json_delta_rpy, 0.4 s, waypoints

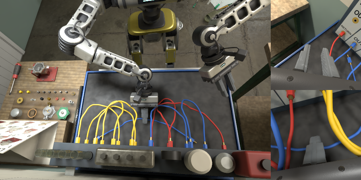R 578 -72 16, 74 -7 -66, -9 -100 0, 0. L 528 228 172, 62 41 -67, 56 -83 0, 25. Base. Camera 735 -30 748, -38 -10 -92, 4 99 -12

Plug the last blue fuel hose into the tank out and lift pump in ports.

{"right": {"position": {"x": -100.4, "y": 9.7, "z": 0.3}, "rotation": {"roll": 0.6, "pitch": 11.1, "yaw": -0.4}}, "left": {"position": {"x": -18.4, "y": 14.0, "z": -6.1}, "rotation": {"roll": -0.1, "pitch": -0.1, "yaw": 10.9}}}
